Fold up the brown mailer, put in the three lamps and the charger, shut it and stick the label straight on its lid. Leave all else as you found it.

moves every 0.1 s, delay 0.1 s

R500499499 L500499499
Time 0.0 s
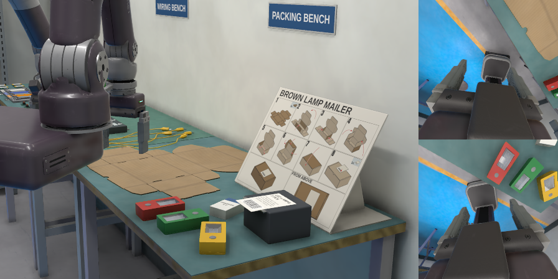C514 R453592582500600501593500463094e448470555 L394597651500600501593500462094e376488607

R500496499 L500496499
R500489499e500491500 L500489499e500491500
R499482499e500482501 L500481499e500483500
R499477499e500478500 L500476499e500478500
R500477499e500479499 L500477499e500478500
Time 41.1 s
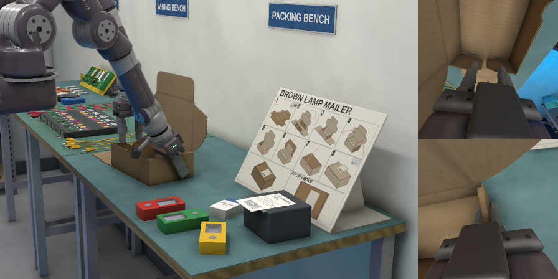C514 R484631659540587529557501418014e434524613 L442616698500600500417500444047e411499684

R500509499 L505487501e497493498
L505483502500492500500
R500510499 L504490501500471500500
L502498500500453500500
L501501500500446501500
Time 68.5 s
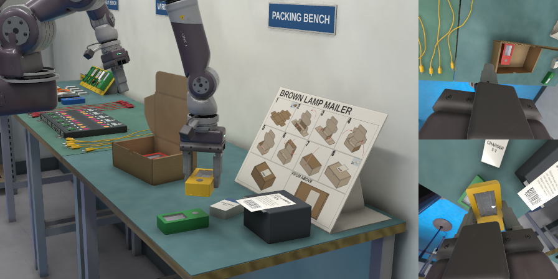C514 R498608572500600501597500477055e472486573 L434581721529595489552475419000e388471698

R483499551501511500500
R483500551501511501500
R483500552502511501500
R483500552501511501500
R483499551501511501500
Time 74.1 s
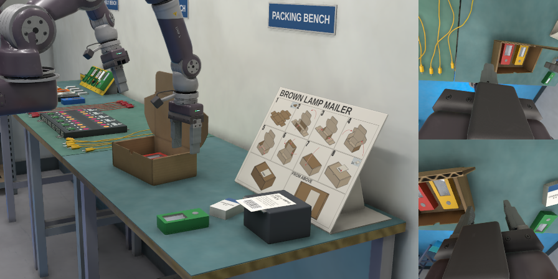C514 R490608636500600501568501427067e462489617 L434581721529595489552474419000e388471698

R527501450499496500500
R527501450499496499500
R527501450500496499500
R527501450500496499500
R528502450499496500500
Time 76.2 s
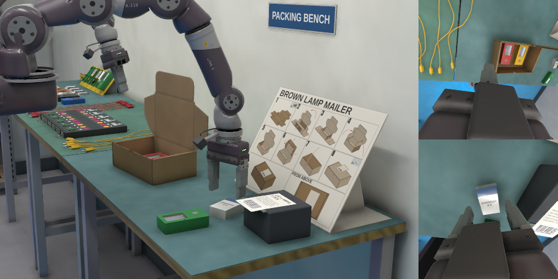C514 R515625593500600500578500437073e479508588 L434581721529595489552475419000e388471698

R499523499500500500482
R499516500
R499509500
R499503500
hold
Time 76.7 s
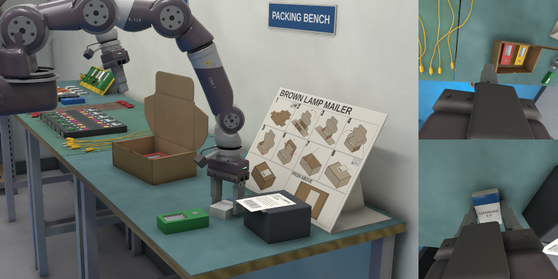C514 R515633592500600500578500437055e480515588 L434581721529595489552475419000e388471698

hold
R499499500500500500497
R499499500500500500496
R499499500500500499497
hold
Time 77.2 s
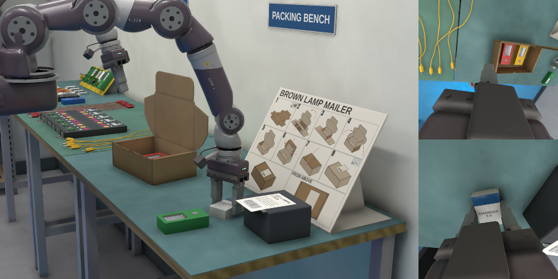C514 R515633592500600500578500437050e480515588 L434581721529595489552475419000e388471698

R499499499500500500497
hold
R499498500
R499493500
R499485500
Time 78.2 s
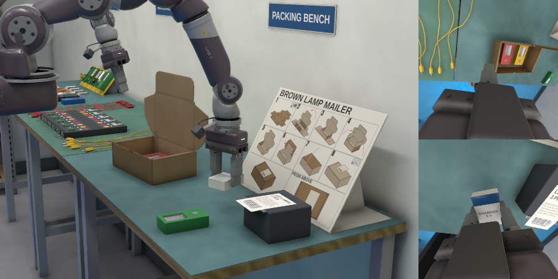C514 R512611596501600500577499436049e475494590 L434581721529595489552475419000e388471698

R474487542500504501500
R471497548500504501500
R470499549500503500500
R469501548500503500500
R469500548500503500500
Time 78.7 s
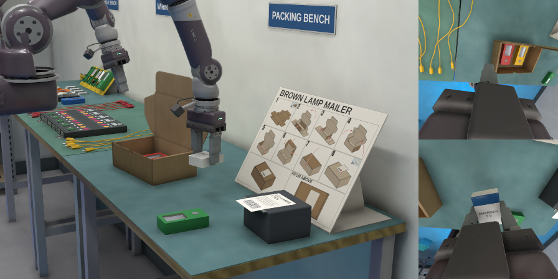C514 R498608620501600499572499431049e467489607 L434581721529595489552475419000e388471698

R470500548501504500500
R470500548501504501500
R470501548501503501500
R470501549500503500500
R470500549500504500500
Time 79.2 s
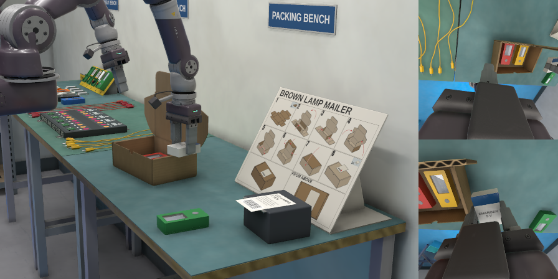C514 R483609646500600499568499426049e457490624 L434581721529595489552475419000e388471698

R469500549501504500500
R469500548501503500500
R470500548501503500500
R470501548501503501500
R471501549501503500500
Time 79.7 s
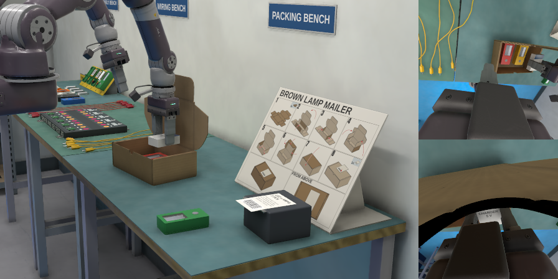C514 R467609671500600499563499422049e444494639 L434581722529595489552475419000e388471698

R470500549501503500500
R472500545501503500500
R482500528
R493499510
hold
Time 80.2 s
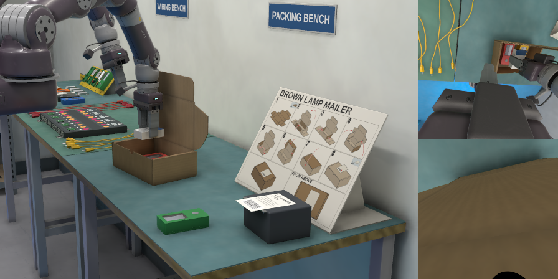C514 R456609689501600499559499420049e435500647 L434581722529595489552474419000e388471698

hold
hold
hold
R499500499
hold
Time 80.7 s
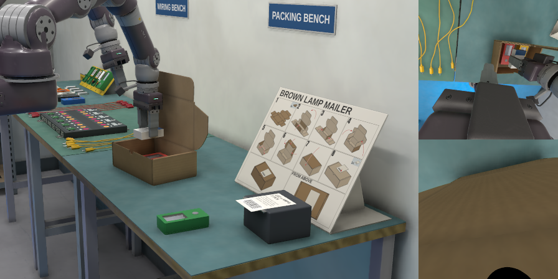C514 R456609689500600500560500420049e435500647 L434581722529595489552474419000e388471698

R500499498
hold
hold
hold
R500519499
R500538499
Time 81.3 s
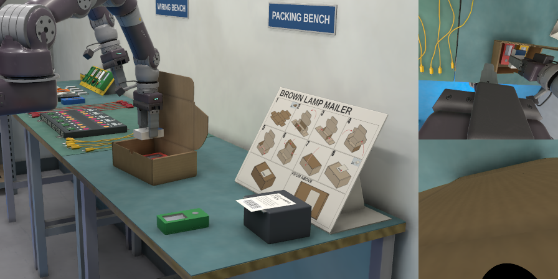C514 R456610689501600500560500420049e435503647 L434581722529595489552474419000e388471698

R500537498
R500524499
R500514499
R499508499
R500503498
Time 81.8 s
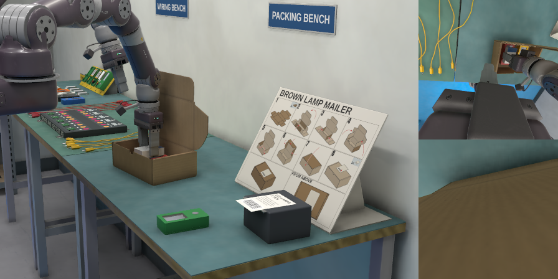C514 R456625689500600500560500420049e436514649 L434581722529595489552475419000e388471698

R500500499500500500512
hold
hold
hold
hold
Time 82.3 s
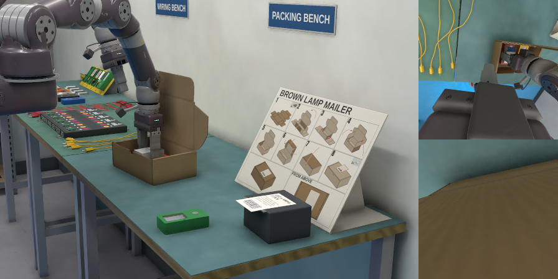C514 R456625689500600500560500420061e436515649 L434581722529595489552474419000e388471698

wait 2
R500476498
R501454495
R504452482500501500500
R508466465500502501500
R512482453500502501500
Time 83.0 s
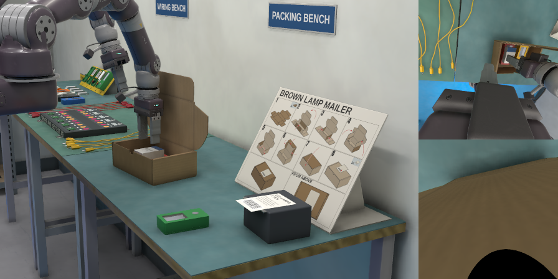C514 R457610684500600500559500419061e437497644 L434581722529595489552474419000e388471698

R514493446500502501500
R514499444500503501500
R514500444500503501500
R514501443500502501500
R514501443500502501505
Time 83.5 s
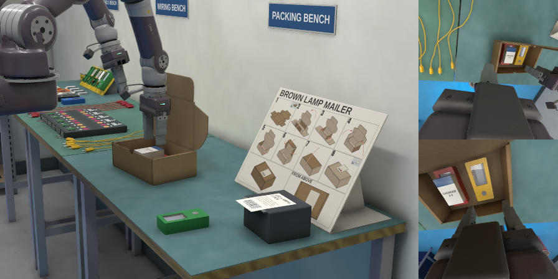C514 R465608657499600502555502417061e447487630 L434581722529595489552474419000e388471698

R513501443500503500500
R513500444500503500507
R514500444500502500500
R514501444500502500504
R513501443500503500500
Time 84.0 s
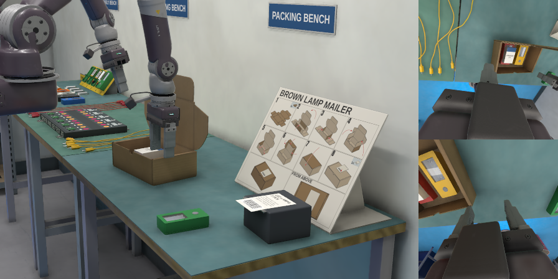C514 R473608628498600503552504415074e458484613 L434581721529595489552474419000e388471698

R513501443500503499505
R513501444500502499500
R513501444499502499500
R513501444499503499500
R512502444499503499500
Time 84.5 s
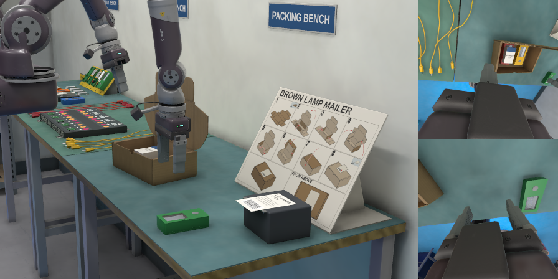C514 R481609598499600504548504412079e465484590 L434581721529595489552475419000e388471698

R513503444499503499500
R513507447499502499503
R509522458499502500500
R506534471499502499500
R502526485499502499500
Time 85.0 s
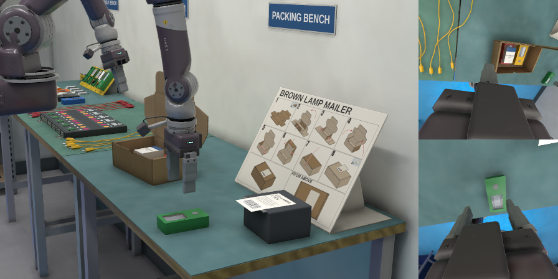C514 R488616573499600504544504410079e470493572 L434581721529595489552475419000e388471698

hold
R499500499
hold
hold
hold
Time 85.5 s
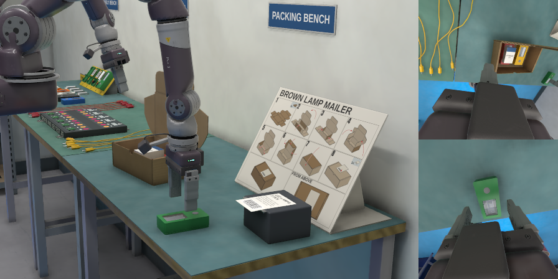C514 R488620571500600503543502410082e471495571 L434581721529595489552475419000e388471698

R499512499
R498523498
R498526498501499500500
R499522499500499500479
R498516500500500500500
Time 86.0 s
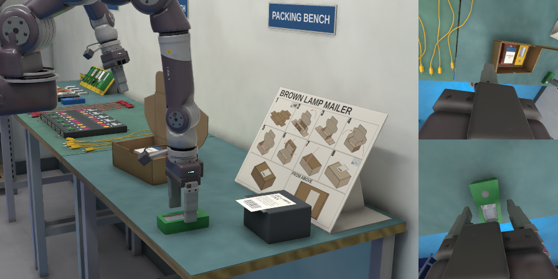C514 R488630570500600503544503410082e473505570 L434581721529595489552475419000e388471698

R499509501
R499504500
hold
hold
hold
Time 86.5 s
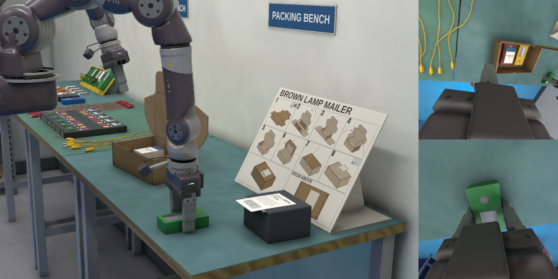C514 R488634570500600503544503410061e473508570 L434581721529595489552475419000e388471698

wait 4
R498499501
hold
hold
hold
R499499500500500500497
hold
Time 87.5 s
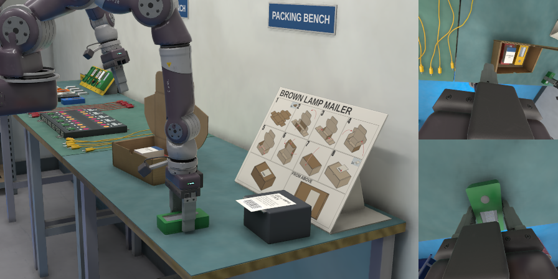C514 R488634570500600503544503410058e473508570 L434581721529595489552475419000e388471698

R499499500500500499497
hold
R499499500500500500497
hold
R499496500
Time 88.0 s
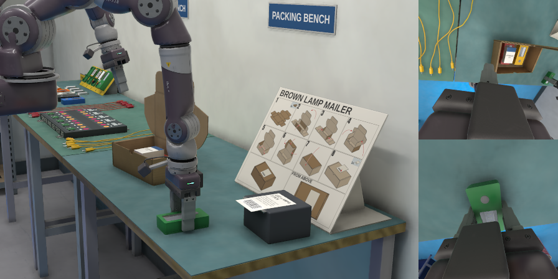C514 R488633570500600503544503410056e473508570 L434581721529595489552475419000e388471698

R499490500
R498477500
R499459500
R497448505500499500500
R496448513500498500500
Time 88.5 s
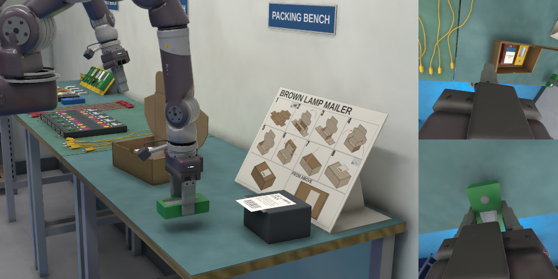C514 R488618571501600503544503410056e470493571 L434581721529595489552475419000e388471698

R493461527500497500500e491464522 Le500502500
R490479542500497501500
R488493552500497501500
R488499555500497501500
R488500556501497501500
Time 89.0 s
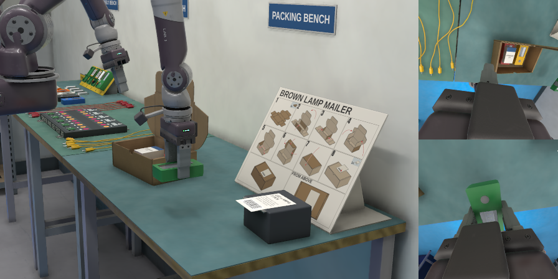C514 R483608593500600502549502413056e466483589 L434581721529595489552475419000e388471698

R488500556501497500500
R488500556501497500500
R488500556501497501500
R489500556500497501500
R489500556499497500500
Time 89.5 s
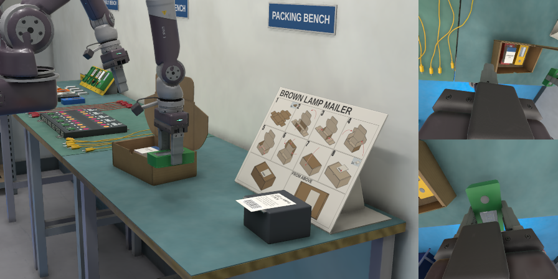C514 R477608623499600502553502415056e460484611 L434581721529595489552475419000e388471698

R489500556499497499500
R488499556500497499500
R488500556500497500500
R488500556500497500500
R489500556500497500500
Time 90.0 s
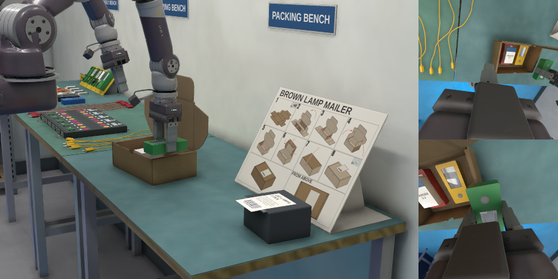C514 R471609652500600500558500418056e450489630 L434581721529595489552475419000e388471698

R488500555
R490500543501499500500
R495500522501499500500
hold
hold
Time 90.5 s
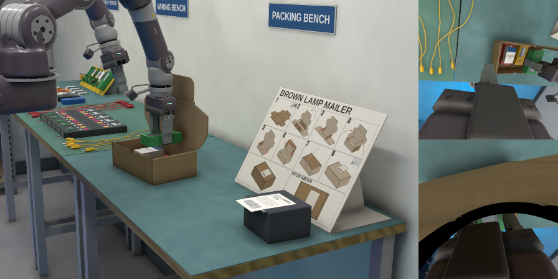C514 R468609670500600500560500420056e445494638 L434581722529595489552474419000e388471698

hold
hold
hold
R500499499
hold
hold
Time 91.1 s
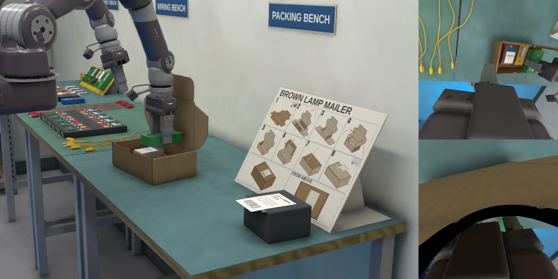C514 R468609670500600500560500420056e445494638 L434581722529595489552474419000e388471698

hold
R503519501
R506537503
R505537501
R502525500
R500515499
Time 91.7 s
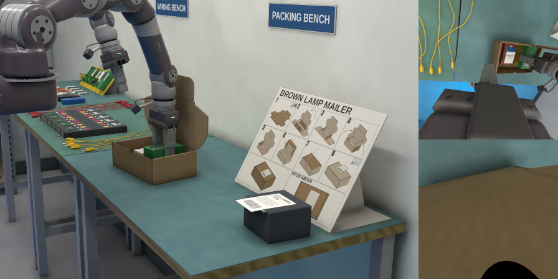C514 R470622671500600500560500420056e447507640 L434581722529595489552475419000e388471698

R499508498
R499503499
R499501499500500500512
hold
hold
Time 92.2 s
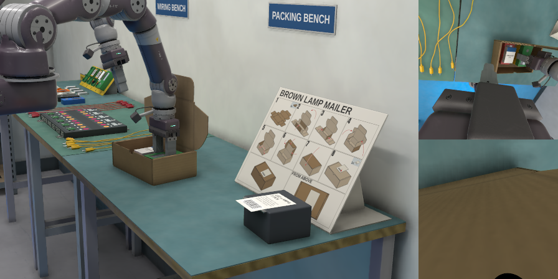C514 R470625671500600500560500420068e448509641 L434581721529595489552475419000e388471698

R500499499
hold
hold
hold
R500476498 L502498497502507500510
R500454497500499500500 L505497495504514500509
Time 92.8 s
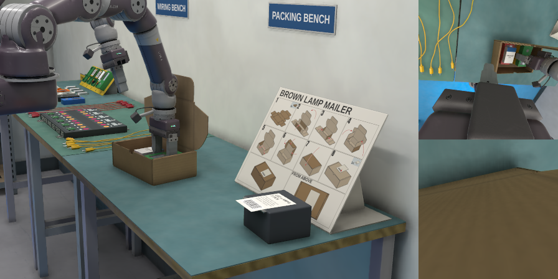C514 R470622671500600500560500420068e447506640 L434581721528595489549475416000e388471698

R501452493501493499500 L506496494504517500500
R502463489501487499500 L506497494504518500504
R504471486501484499500 L507497495505518499500
R505476485501483499500 L507498496505518499504
R505480482501482499500 L507498496504518500500
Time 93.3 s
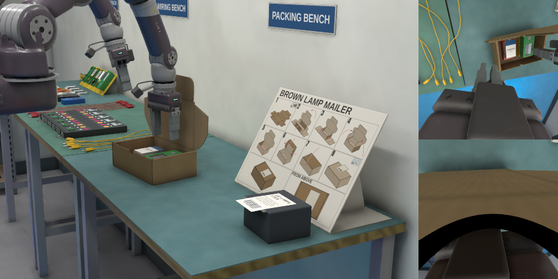C514 R472603666502600502576500435068e446488633 L438580719525596488519483403016e391472696

R505481481501481499494 L507498496504518500504
R506482479501482499500 L507498497505517499500
R506483479502482499494 L507498498505517499504
R506483479502482499500 L507499499504518499500
R507483480501482499496 L508499499504518500504
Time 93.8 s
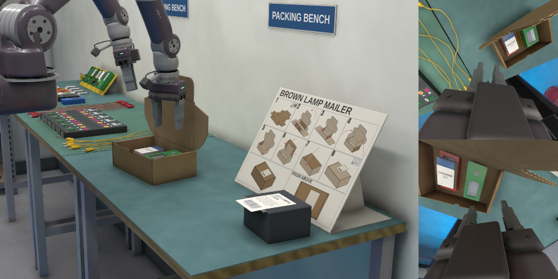C514 R475594655503600507593500464057e447478624 L442579718521597488486491401024e394473695

R508483481501482499500 L508500500505517500500
R509483481501482499496 L508500500505517499504
R511484482501482498500 L507500500504518499500
R514484484502481498495 L507500500504518499504
R517486487502481499500 L507500501505517499500
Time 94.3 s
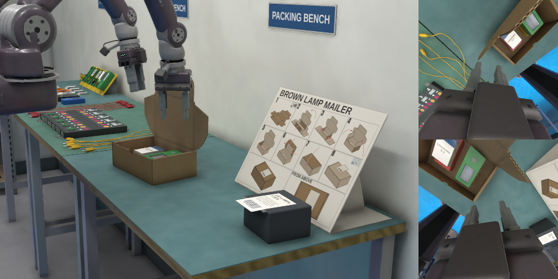C514 R481585646503599510600497497044e448471615 L447580719518598489455499411036e397476694

R521487490501482499496 L507500501505517499500
R523489494501482499500 L507501501505518500500
R523490497502482498500 L507501502505518500500
R523492503502482498500 L507501502504517499500
R521494509501482498500 L507501502504516499503
